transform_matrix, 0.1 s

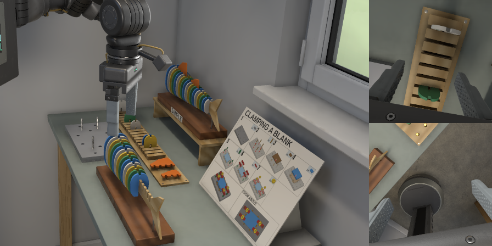R 581 -251 443, 0 0 -100, 0 -100 0, 110. L 260 796 121, -8 12 -99, 83 56 0, 71. Base. Camera 870 -1209 835, -16 92 -37, 98 19 7
right matrix: 1.000 0.000 0.000 0.581 0.000 -1.000 0.000 -0.251 0.000 0.000 -1.000 0.443; gripper: 0.110
left matrix: -0.550 0.831 -0.081 0.260 0.823 0.556 0.119 0.796 0.143 -0.001 -0.990 0.121; gripper: 0.071
base: 0.000 0.000 0.000

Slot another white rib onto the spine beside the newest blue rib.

right matrix: 1.000 0.000 0.000 0.581 0.000 -1.000 0.000 -0.252 0.000 0.000 -1.000 0.442
left matrix: -0.550 0.832 -0.076 0.245 0.823 0.555 0.121 0.840 0.143 0.004 -0.990 0.114
